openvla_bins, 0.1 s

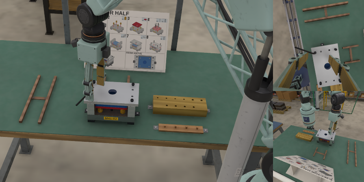R -168 -12 1448, -5 77 63, 33 -58 74, 96. Base. Camera 1069, 5 -78 -63

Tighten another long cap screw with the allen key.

119 121 136 129 126 127 139 128 128 128
